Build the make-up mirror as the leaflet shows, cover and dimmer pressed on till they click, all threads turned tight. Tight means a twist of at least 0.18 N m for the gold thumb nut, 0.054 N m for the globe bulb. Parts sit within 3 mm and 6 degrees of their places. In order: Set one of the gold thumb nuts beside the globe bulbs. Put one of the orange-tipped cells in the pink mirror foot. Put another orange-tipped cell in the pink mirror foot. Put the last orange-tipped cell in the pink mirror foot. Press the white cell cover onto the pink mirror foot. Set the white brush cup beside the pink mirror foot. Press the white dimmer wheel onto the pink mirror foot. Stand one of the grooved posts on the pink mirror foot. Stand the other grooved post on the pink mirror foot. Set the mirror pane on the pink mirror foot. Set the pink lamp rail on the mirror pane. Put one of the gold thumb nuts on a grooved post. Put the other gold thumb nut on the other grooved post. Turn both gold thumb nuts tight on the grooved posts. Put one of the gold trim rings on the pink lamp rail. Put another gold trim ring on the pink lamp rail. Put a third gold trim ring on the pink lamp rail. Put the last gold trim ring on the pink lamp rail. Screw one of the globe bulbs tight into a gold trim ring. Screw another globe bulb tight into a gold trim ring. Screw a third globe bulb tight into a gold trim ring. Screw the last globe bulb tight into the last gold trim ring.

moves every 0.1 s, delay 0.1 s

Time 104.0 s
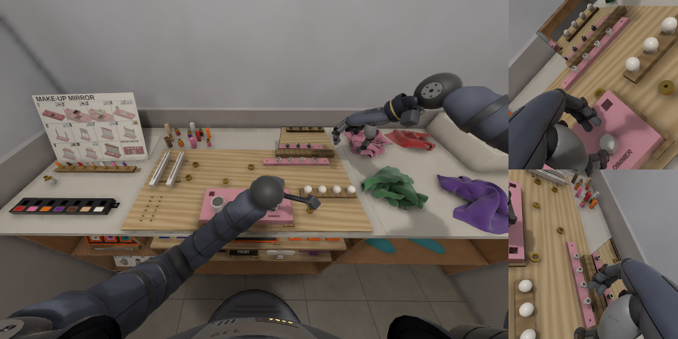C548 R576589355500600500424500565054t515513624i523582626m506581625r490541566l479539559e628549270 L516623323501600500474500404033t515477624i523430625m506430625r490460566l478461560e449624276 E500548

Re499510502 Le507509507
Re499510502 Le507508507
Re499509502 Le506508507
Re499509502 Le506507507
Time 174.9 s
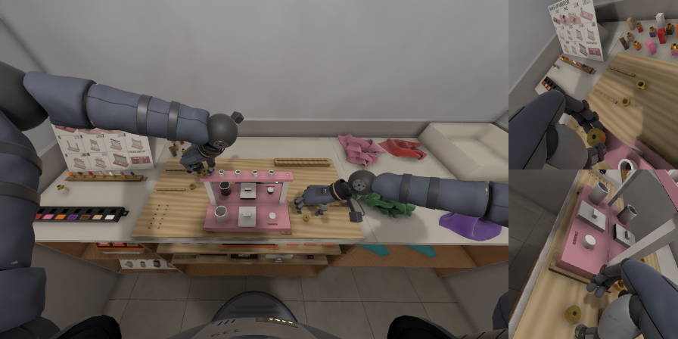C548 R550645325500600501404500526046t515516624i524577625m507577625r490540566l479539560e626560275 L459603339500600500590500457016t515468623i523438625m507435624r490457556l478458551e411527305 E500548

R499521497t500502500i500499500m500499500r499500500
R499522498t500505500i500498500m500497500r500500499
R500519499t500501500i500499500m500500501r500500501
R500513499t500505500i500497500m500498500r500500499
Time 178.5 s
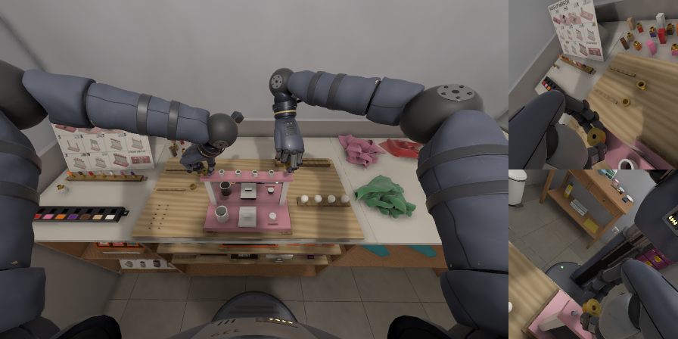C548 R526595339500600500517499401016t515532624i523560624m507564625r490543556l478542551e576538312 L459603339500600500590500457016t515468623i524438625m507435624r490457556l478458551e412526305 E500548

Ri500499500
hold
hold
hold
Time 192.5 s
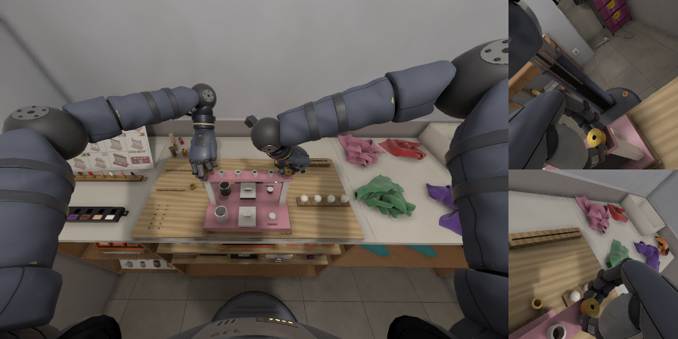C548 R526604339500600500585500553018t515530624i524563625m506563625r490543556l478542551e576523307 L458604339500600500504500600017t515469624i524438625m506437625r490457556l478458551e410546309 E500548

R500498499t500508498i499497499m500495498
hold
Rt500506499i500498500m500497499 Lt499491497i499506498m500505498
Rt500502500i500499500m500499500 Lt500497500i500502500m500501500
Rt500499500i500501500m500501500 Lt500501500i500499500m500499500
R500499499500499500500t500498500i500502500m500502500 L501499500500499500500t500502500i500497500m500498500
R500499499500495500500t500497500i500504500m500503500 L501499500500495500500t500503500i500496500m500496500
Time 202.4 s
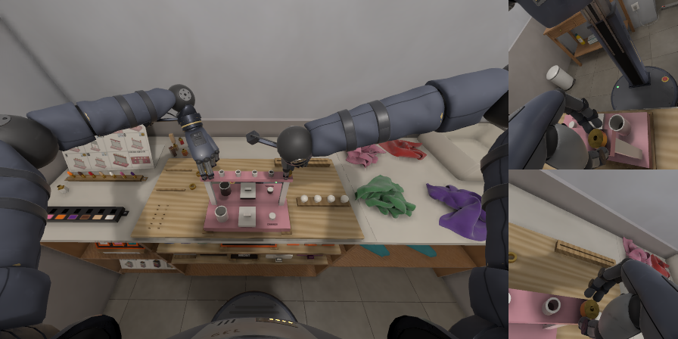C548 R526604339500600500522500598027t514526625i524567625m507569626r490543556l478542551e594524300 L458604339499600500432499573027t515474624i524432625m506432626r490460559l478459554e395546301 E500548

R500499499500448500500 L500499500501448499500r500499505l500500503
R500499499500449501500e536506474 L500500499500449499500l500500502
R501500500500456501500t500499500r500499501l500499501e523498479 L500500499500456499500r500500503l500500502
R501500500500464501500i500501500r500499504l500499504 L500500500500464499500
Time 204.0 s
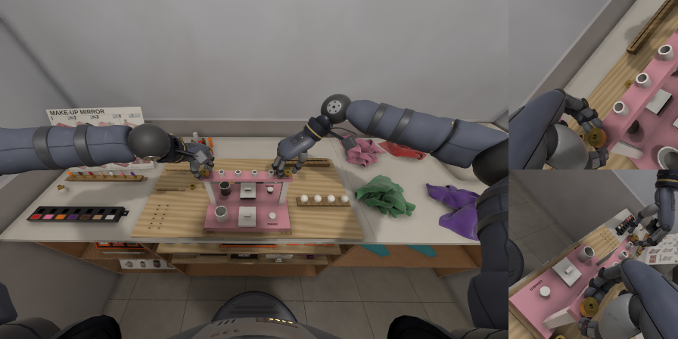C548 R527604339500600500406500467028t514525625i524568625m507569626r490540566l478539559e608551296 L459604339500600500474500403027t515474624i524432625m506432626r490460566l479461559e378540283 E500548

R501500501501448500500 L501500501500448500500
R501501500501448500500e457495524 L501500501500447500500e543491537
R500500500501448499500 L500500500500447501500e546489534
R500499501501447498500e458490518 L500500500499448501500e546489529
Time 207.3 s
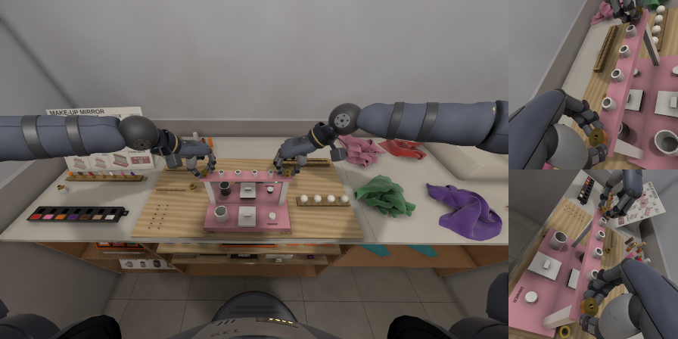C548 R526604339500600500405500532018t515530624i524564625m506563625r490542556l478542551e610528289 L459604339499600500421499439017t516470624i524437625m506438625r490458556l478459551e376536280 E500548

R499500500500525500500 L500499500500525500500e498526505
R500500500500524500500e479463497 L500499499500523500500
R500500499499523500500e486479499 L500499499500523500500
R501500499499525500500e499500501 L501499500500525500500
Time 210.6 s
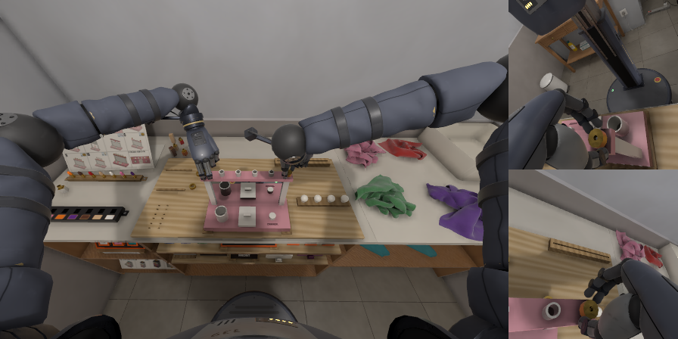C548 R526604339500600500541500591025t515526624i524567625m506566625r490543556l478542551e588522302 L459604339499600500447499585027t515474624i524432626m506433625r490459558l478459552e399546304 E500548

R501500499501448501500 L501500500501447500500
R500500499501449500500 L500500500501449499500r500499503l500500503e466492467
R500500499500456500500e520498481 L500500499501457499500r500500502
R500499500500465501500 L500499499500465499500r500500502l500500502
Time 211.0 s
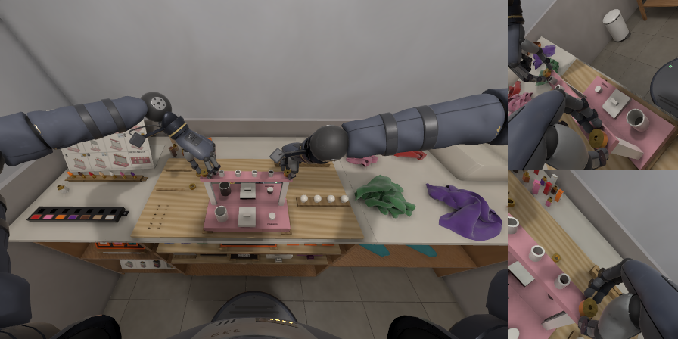C548 R526604339501600500466500594025t515527624i524567625m506566625r490543556l478542551e606525292 L458604339499600500403499524028t515474624i524432626m506432625r490459564l478461558e384544291 E500548

R501499501500469501500t500499500m500501500r500498502l500499502 L500500500500469499500
R501501501500470500500i500501500m500502500r500497503l501498503 L500501500500470499500l501500501e490487484
R500499501500471500500r500498506l501498505e511520499 L500500500500471500500
R500499500500472501500l500499503e515537502 L500499500500472500500
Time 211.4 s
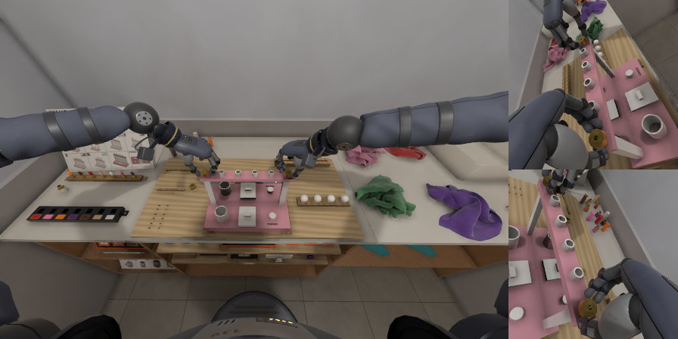C548 R526603339500600500422500563027t515526624i524567625m506567625r490540558l478540553e611526288 L459604339500600500404500471028t515474624i524432626m506432625r490459566l479461560e377537282 E500548

R501500500500471501500r500500503e512542504 L501499500500472500500
R501501500500470500500r500500502l500500502e506542506 L501500499500470500500e500487495
R501501500500469500500r500500502e500541509 L500501499500469500500e499499498
R500500500501468500500r500500502e494535511 L499500500500468500500e497512501
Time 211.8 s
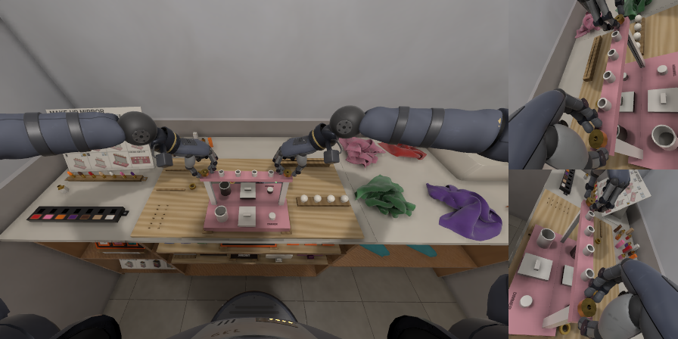C548 R526604339500600500403500525027t515526624i524568625m506568625r490540563l478540557e613544290 L459604339500600500425500434028t515474624i524432626m506432625r490459566l479461560e376533280 E500548

R499500500501464500500r500500502l501500502 L499500501500464500500e501516507
R500500500500459500500r500500502 L500500501500459500500
R500500500500454500500 L501499501501454500500
R501501500500451500500e466507526 L501499501501450500500
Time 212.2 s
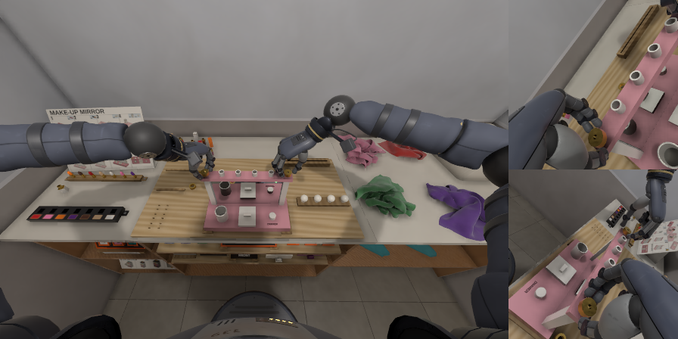C548 R527603339499600500405500470027t515526624i524568625m506568625r490540565l479539559e606552299 L459604339500600500471500404028t515474624i524432626m506432625r490459566l479461560e380537285 E500548

R501500501501449499500 L501500501500448500500
R500500501501448499500e457495525 L500500501500448500500e540493535
R499501500500447499500e457492521 L500500500500447500500
R500500500500447499500 L499500500500447501500
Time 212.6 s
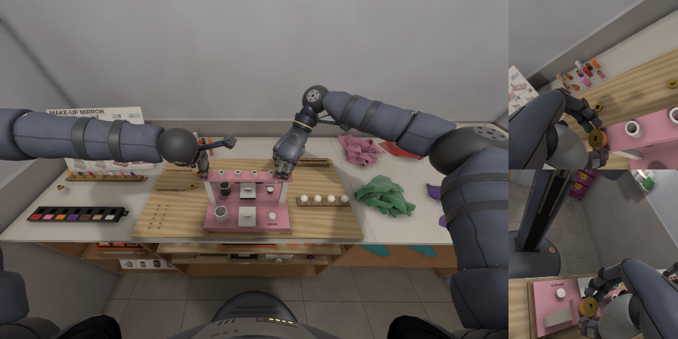C548 R526604339499600500442500418027t515526624i524568625m506568625r490540566l479540559e593553306 L459604339501600500535500406028t515474624i524432625m506432625r490459566l479461560e391535296 E500548

R500499500501451499500e463486513 L500500499499451501500e541498524
R500500501501459499500e469475508 L501501499499459501500e535486515
R501499501501470499500e477474504 L501499499499470500500e528480508
R501499500500485499500 L500499499500484500500
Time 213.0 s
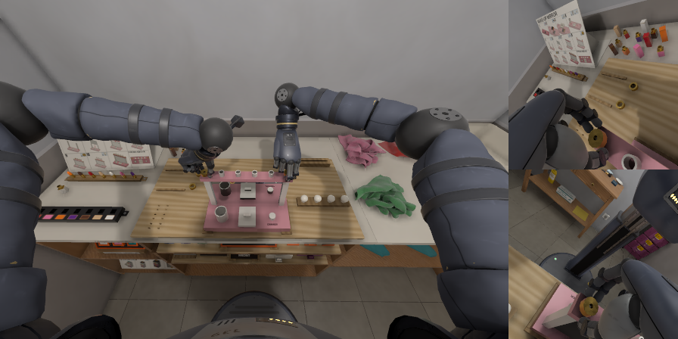C548 R526604339499600500509500400027t515526624i524568625m506568625r490540566l479540559e578547312 L459604339500600501587500451028t515474624i524432626m506432625r490459566l479461560e407532305 E500548

hold
hold
hold
hold
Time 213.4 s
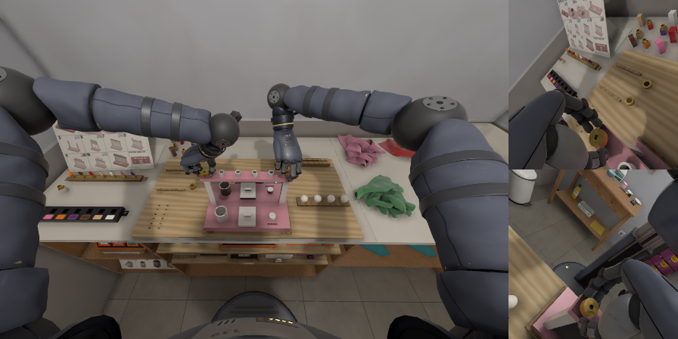C548 R527604339500600500522500403027t515526624i524568625m506568625r490540566l479540559e575543313 L459604339500600501593500464028t515474624i524432626m506432625r490459566l479461560e411530307 E500548

hold
R500501499
hold
hold
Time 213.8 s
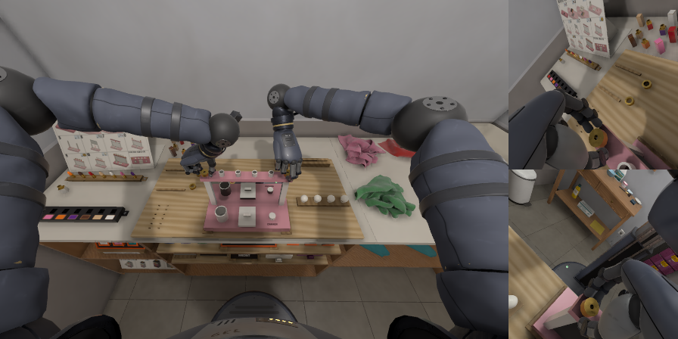C548 R526604339500600500522500402027t515526624i524568625m506568625r490540566l479540559e575544313 L459604339500600501593500464028t515474624i524432625m506432625r490459566l479461560e411530307 E500548

hold
R500500499t500505500i500495500m500495500 Lt500495500i500505500m500505500
hold
Rt500505500i500495500m500495500 Lt500495500i500506500m500505500
Rt500501500i500499500m500499500 L500500500500501500500t500498499i500501499m500501499
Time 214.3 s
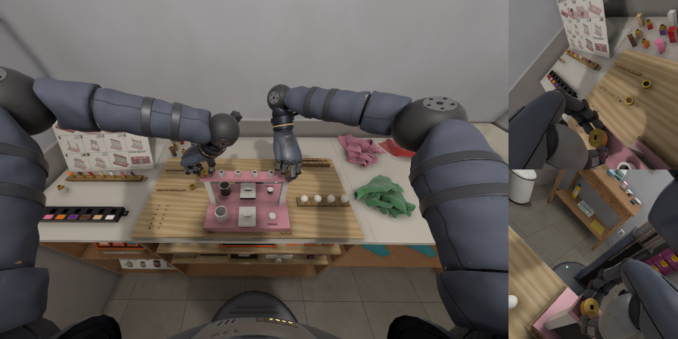C548 R526604339500600500522500402021t515529624i524564625m506565625r490540566l479540559e575544313 L459604339500600501593500464021t515471625i524436626m506435626r490459566l479461560e411530307 E500548

R500500500500501500500t500506498i499498499m500497498r500500499 L500500500500502500500t500493498i499503499m500503498r500500499l500500499
R500500500500505500500t501511497i499496499m500495498r500500497l500500497 L500500500500504500500t501488496i499505498m500505497r500500497l500500497
R500500500500517500500t501514496i499495498m500494497e509499497 L500499500500516500500t501487496i499506498m500506498l501500497
R500499499500530500500t501512496r500500497 L500499500500530500500t501487496i499506498r500500497e482493489
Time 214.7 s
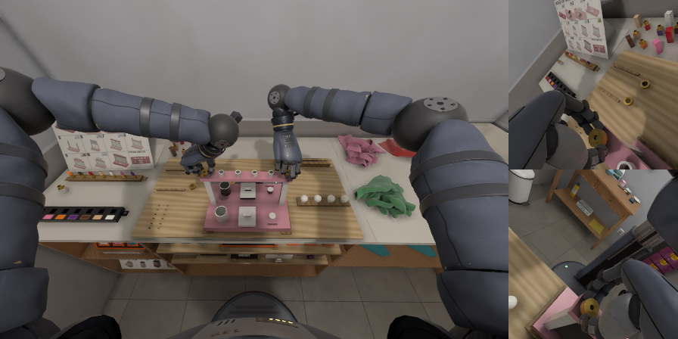C548 R527604339500600500519500402018t515531624i523562625m507564625r490540565l479540558e575544313 L459604339500600500592500461018t515470624i524437625m506436625r490459565l479461558e411530306 E500548

R500499499501541500500t501508498i500496499m499494498r500500497l501501498 L500499500500542500500m499506498r500500497l501499498
R500499499501548501500l501501498 L500499499500549500500l500500498
R500499499500552501500t502509498r500500497l501501498e541499482 L500499499500551500500r500500497l500500498e460501473
R500499499499553501500t502511497i499496499m500493498l500500498 L499499499500552500500t500488497m500506498l500500498
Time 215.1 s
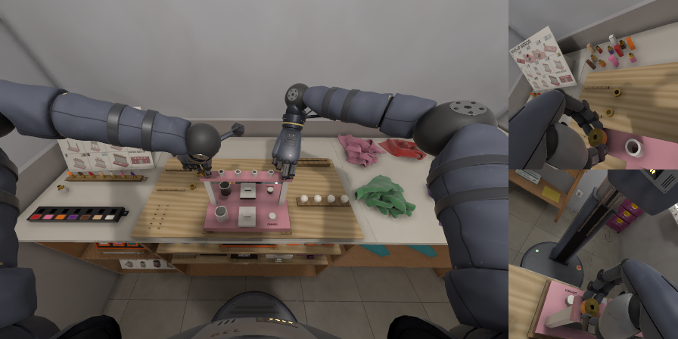C548 R526604339500600501464501407017t515531624i524562625m506564625r490540561l479540555e586544309 L459604339500600500557500418017t516469624i523437625m506436625r490460561l479460555e399528300 E500548

R500499499500552500500t502513497i499495499r500501497l500500498e541493476 L499499499500552500500r500499497l500499498e458507465
R500499500500551500500t502513496m500492497l500500498 L499499499500551500500
R499500500500547501500r500501498l500501498e531487475 L500499500500547500500
R500500500501542501500r500501499 L500500500500542499500t499488497r500499498l500499498e485499480
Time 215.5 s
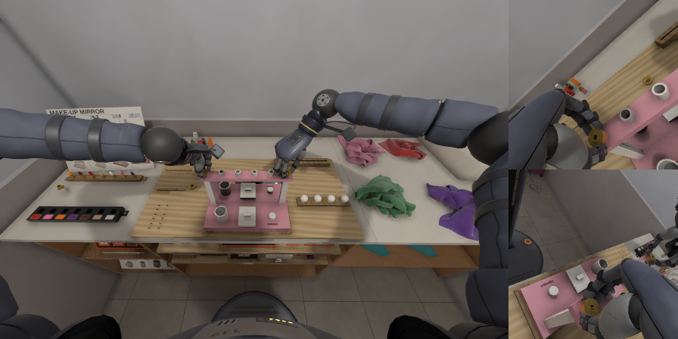C548 R527604339500600500406500466017t515531624i524562625m507564625r490541557l479541552e606540297 L459604339499600500476500403017t516469624i523437625m506437625r490459558l479460553e380531284 E500548

R500499500501538500500t501511497m499493498 L500500500500538499500
R500499500500535500500t501508498i499497499m499494498r499501499 L499499501500535500500
R500499500500533501500r499501499 L500499501500533500500t499488496r499499499l500499500e494511497
R500500500500531501500m500494498r500501499 L500499501500531499500
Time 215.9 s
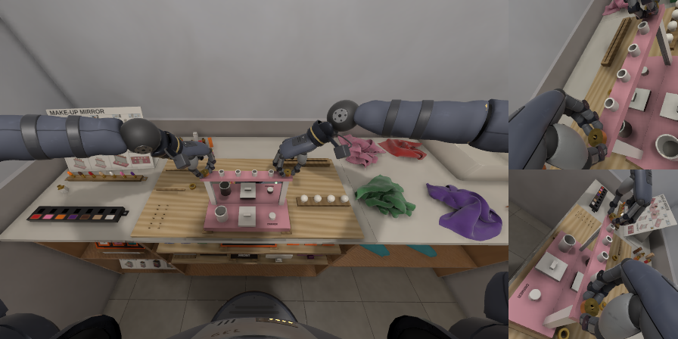C548 R526604339500600500402500520017t515531624i524562625m506564625r490542556l478542551e611532290 L458604339499600500429499430017t516469624i523437625m506436625r490458556l478459551e377532280 E500548

R499500500500528500500e490464493 L500499500500528499500
R499500500500525499500 L500499500500526500500
R500500500500524500500e480463497 L500499500500525500500
R500500499499523500500e486478499 L500499500500524500500
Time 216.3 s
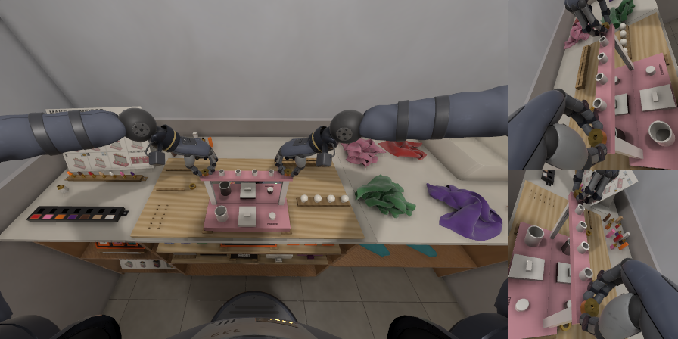C548 R526604339500600501417500556017t515531624i523562625m506564625r490543556l478542551e605516288 L459603339500600500407500463017t515469624i523437625m506436625r490457556l478458551e377538283 E500548

R500500499499525500500e497499502 L500499499500525500500
R501500500500530500500e508519505 L501499499500530500500
R501500501501534500500e511530509 L501499500500533500500
R501500502501538500500t501510497i500496498e502530515 L501500501500537501500
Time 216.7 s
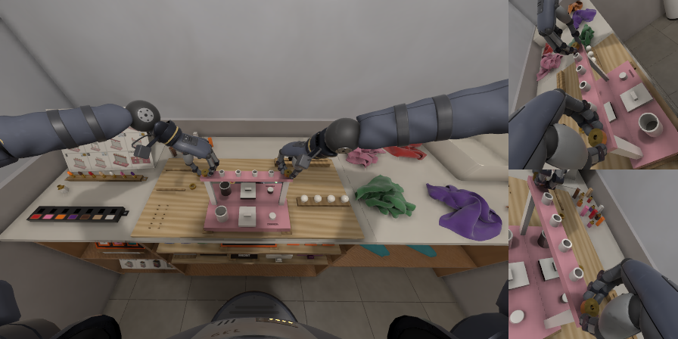C548 R526604338500600499440501580017t515531624i523562625m506564625r490543556l478542551e606518289 L459604339500600500400500497017t515469624i523437625m506436625r490457556l478458551e380542286 E500548

R500500502500545500500t501512496i499495498m500493497 L500500500501544501500
R500499501500550500500t501513496m500492497 L500499500500550500500
R499499500500552500500e458495526 L499499500500552500500e537504530
R500499500500553500500 L500499500500553500500
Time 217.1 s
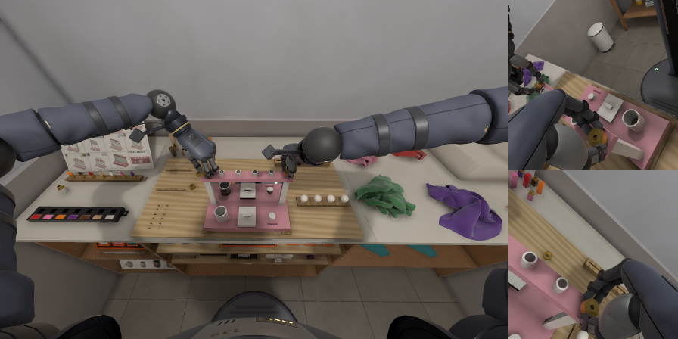C548 R526604339500600500500500600017t515531624i523562625m506564625r490543556l478542551e600526297 L458604339500600500417500556017t515469624i523437625m506436625r490457556l478458551e390546297 E500548

R501499500500553500500e454498523 L500499499500553501500e540498524
R501499500500549500500 L501499499500549501500
R500499499500541499500e464496512 L501499500500540501500
R500499499499529499500 L500499500500528501500
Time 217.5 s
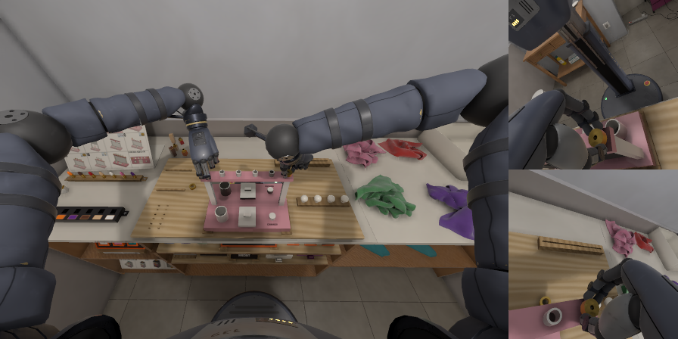C548 R526604339499600501573500568017t515531624i523561625m507564625r490543556l478542551e579525307 L459604339501600500485500599017t515469624i523437625m506436625r490457556l478458551e408546308 E500548

R500499499499514500500t501508498i500497500m499494498 L499499499501514501500
R500499499500504500500
hold
hold
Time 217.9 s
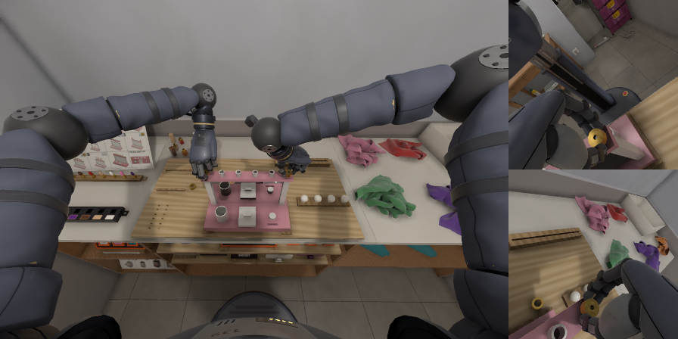C548 R526604339500600500585500553017t515531624i524562625m506564625r490543556l478542551e576525308 L459604339500600500504500600017t515469624i523437625m506436625r490457556l478458551e410546309 E500548

Lt498488496
Rt501505499i500499500m500497499 Lt499493498i500503499m500504498
Rt500501500i500499500m500499500 Lt500499500i500501500m500501500
R501499500500499500500t500499500i500501500m500501500 L500499500500499500500t501501500i500498500m500499500
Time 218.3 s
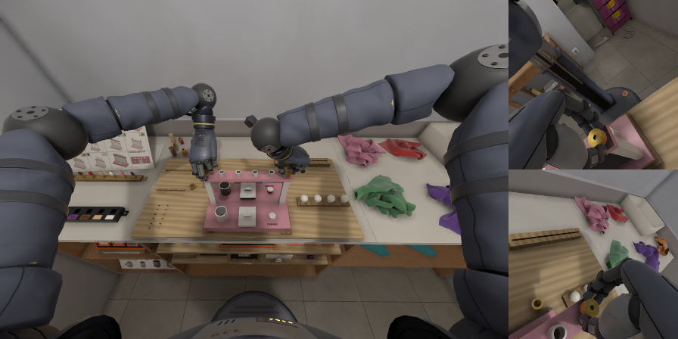C548 R526604339500600500585500553018t515530624i524562626m506564626r490543556l478542551e576525308 L459604339500600500504500600017t515469624i524437625m506436625r490457556l478458551e410546309 E500548

R501500500500498500500t500498500i500503500m500503500 L500499500500498500500t500502500i500497500m500497500
R500500500500491500500t500497500i500504500m500504500 L500500500500492500500t500503500i500496500m500496500
R500500499500478500500t500497500i500504500e514495494 L500500499500478500500i500498500e488498494
R500500499500465500500 L500500499500465500500t500502500i500499500m500499500r500501502l500501501
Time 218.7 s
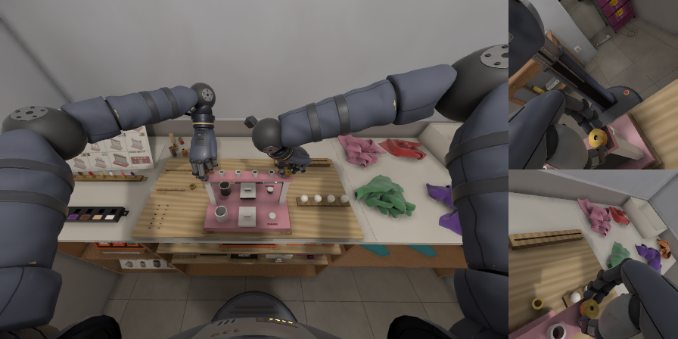C548 R526604339500600500579500561025t515527625i524565626m506568626r490543556l478542551e579524307 L459604339500600500494500600024t515472624i524434625m506432625r490457556l478458551e407546308 E500548

R500499499500455500500e535495484 L499499499500455500500i500499500r501503503l501502505
R501499499500450500500 L500500499500450500500t500501500r500502506l500501503e464499478
R500499499500448500500i500502500r500500503l500499503 L500499500501448500500t500501500i500499500r500501504l501501505
R500500499500448500500r500499504e545508475 L500499500501448500500l501501504
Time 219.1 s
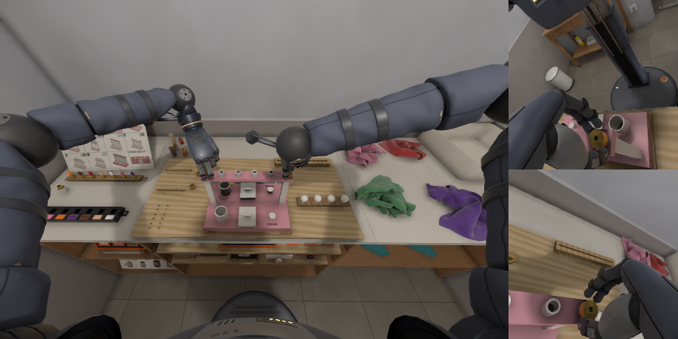C548 R526604339500600500533500594027t515525625i524567626m506568626r490543556l478542551e591523301 L459604339499600500441500581026t515474624i524433625m506432625r490460559l478460555e398546303 E500548

R501500499500448501500r500498507l501498506e541506473 L500500500500448499500r500500502
R501500499500452501500 L500500499500452499500r500500502l500501502
R501500499500460501500r500500503l500500503e517496483 L500500499501460499500r500500502e477491474
R500500500500467500500r500500502l500500502 L500499500501466499500r500500502
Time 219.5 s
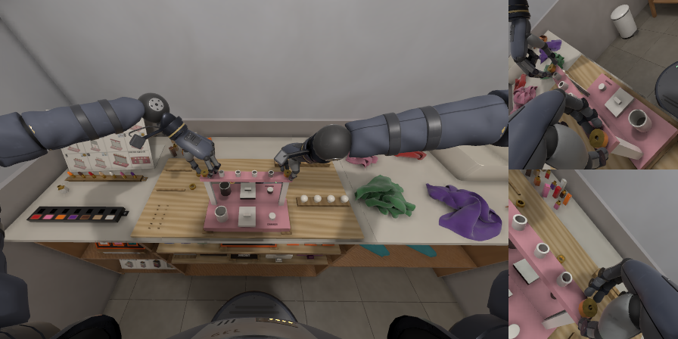C548 R526604338500600500460500592028t515525624i524568626m506568626r490541563l479539557e607526291 L458604339499600500402499519027t515474624i524432625m506432625r490460563l479461558e383544290 E500548

R500499501500469500500r500500502l500500502 L499500500500469500500r500500502
R500500501500470501500e509513497 L500500500500471500500i500499500e492485486
R501499502501471501500r500500502e513530500 L501500500501472500500
R502500500500472500500e514540502 L501499500500472500500e498479490
